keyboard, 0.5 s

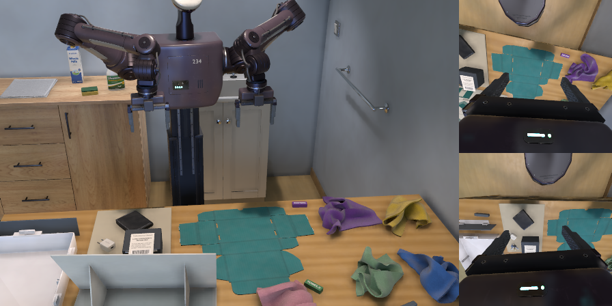R -271 707 1495, 0 100 0, 98 0 20, 110. L 94 687 1500, 0 100 0, 98 0 20, 110. Base. Camera 1067, 0 48 88, 100 -1 0

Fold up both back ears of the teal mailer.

R> d1 L> d1 B 56 127 -5.1
